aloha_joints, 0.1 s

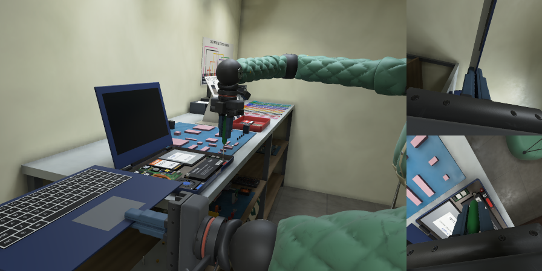R joints 93 29 -94 109 -89 87 9, 696 11 106, 0 -1 -100, -94 33 0, 17. L joints 59 98 -91 122 -56 -39 49, 654 614 89, 100 0 0, 0 0 100, 3. Torso joints 596. Base. Camera 392 999 343, 35 -91 -23, -93 -37 6
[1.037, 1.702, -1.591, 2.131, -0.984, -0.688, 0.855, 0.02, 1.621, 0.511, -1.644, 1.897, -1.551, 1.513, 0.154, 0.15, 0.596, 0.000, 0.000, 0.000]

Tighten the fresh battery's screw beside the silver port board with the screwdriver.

[1.047, 1.687, -1.625, 2.117, -1.019, -0.713, 0.877, 0.00, 1.594, 0.512, -1.646, 1.900, -1.582, 1.503, 0.655, 0.00, 0.608, 0.000, 0.000, 0.000]
